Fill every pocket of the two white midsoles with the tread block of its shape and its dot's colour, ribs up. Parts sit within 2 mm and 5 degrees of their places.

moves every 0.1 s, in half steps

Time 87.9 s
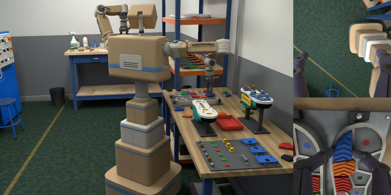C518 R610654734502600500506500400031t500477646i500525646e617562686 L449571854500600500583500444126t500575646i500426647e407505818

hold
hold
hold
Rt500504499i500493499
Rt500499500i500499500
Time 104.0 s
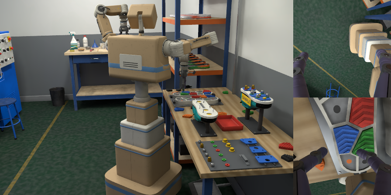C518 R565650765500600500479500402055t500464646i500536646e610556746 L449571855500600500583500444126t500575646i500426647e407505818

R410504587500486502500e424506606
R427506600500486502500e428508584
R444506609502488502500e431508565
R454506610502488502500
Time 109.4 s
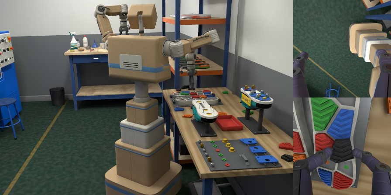C518 R584649763501598483497517598036t500474646i500527646e612553741 L449571855500600500583500444126t500575646i500426647e407505818

R522516494
R508512497500500498500
hold
hold
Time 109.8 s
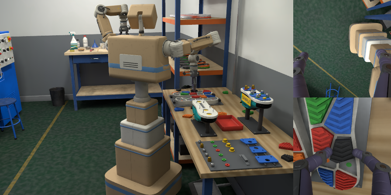C518 R587652763500598482501518598036t500474646i500527646e613555739 L449571855500600500583500444126t500575646i500426647e407505818

hold
hold
hold
R498498498
R496498500
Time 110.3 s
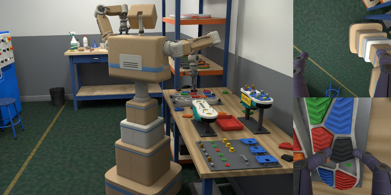C518 R586652763501598483500517598036t500474646i500527646e613555740 L449571855500600500583500444126t500575646i500426647e407505818

hold
hold
hold
R500498496500500502500
R502500496
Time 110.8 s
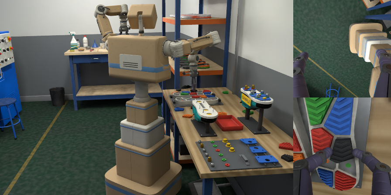C518 R586652763500598482500518598036t500474646i500527646e613555740 L449571855500600500583500444126t500575646i500426647e407505818

R502504498502502502500
R500504498
R498502498
hold
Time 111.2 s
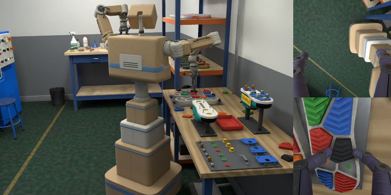C518 R586653763499599483501517599036t500474646i500527646e614556739 L449571855500600500583500444126t500575646i500426647e407505818

hold
R500498498
Rt500507499i500490498
Rt500502499i500497499
Rt500499500i500501500
Rt500497500i500503500
Rt500497500
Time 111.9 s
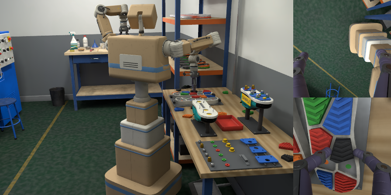C518 R587653763499599483501517599041t500471646i500529646e614556739 L449571855500600500583500444126t500575646i500426647e407505818

Ri500502500
Rt500498500i500501500
hold
R498496498
R498490496510500499500
R500486496518500499500
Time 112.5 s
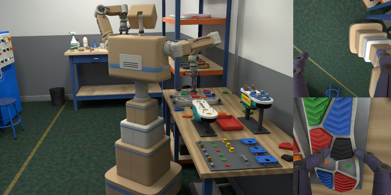C518 R586653763499599486501514599045t500469646i500530646e615555737 L449571855500600500583500444126t500575646i500426647e407505818

R500486494522500498500
R500488494522500500500
R500492496514500501500
hold
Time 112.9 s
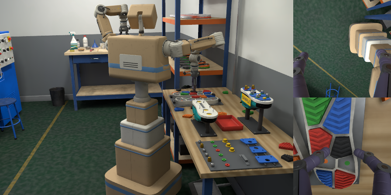C518 R586651763499600500501500600045t500469646i500530646e618555728 L449571854500600500583500444126t500575646i500426647e407505818

hold
R498494498t500506500i500494500
Rt500512500i500488500
R498494496t500512500i500488500
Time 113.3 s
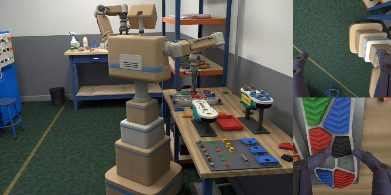C518 R586650763499600500501500600034t500475646i500525647e618555728 L449571855500600500583500444126t500575646i500426647e407505818

Rt500510500i500489500
Rt500508497i500488496
R498498498t500503500i500496500
R498500496t500508497i500488496
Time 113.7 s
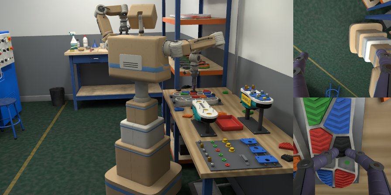C518 R586650763499600500501500600010t500486645i500513645e618555728 L449571855500600500583500444126t500575646i500426647e407505818

R498500496500500498500t500499502i500502502
Rt500506498i500491497e498494506
R498500498t500496501i500505502
R498508498t500497501i500505502
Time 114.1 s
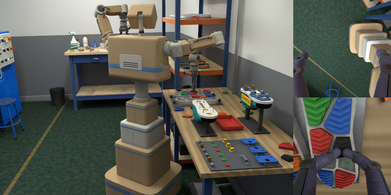C518 R586650762500600500501500600002t500490644i500508644e617554728 L449571855500600500583500444126t500575646i500426647e407505818

R500516498
R504514498
R504510498
R500510498t500498501i500503501
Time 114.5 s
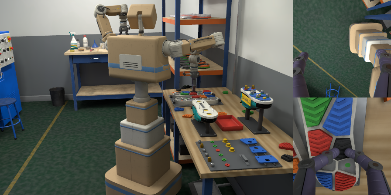C518 R586652762500600500501500600009t500487645i500512646e618556729 L449571855500600500583500444126t500575646i500426647e407505818

R496514498
R496516498t500497502
R500520498i500504502
Rt500499501i500499500
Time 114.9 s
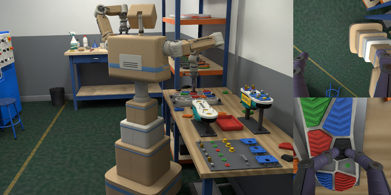C518 R586653762501600499501501600009t500487645i500512645e617556730 L449571855500600500583500444126t500575646i500426647e407505818

Rt500503499i500494498
Rt500506498i500489496
Rt500509497i500486494
R500514500t500509498i500488495
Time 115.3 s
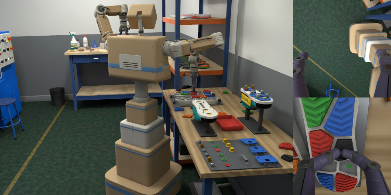C518 R586653762500600498501502600000t500489642i500504642e617556730 L449571854500600500583500444126t500575646i500426647e407505818

R500500504t500501501i500500499
R504486506t500487503i500517504
R521480506t500477504i500528505
R541478507t500479502i500526504
